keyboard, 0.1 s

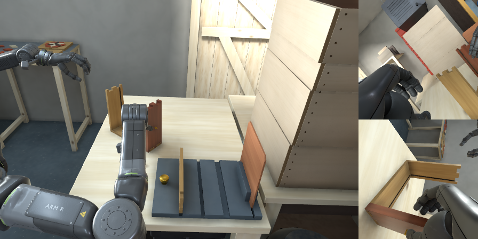R -104 517 779, 48 66 58, -79 4 62, 35, tips 15 24 125, 22 74 125, 4 74 124, -13 89 122, -28 92 108. L -391 420 1006, 66 75 2, -75 66 2, 36, tips 15 -22 124, 21 -72 125, 4 -72 125, -13 -73 122, -28 -75 109. Base. Camera 642, 2 53 85, 100 -4 0

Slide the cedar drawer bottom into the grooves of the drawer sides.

R> a7 r9 s12 e1 j1 z10 index 0 -1 1 middle 0 -1 2 ring 0 -2 0 little 0 -2 0 L> x1
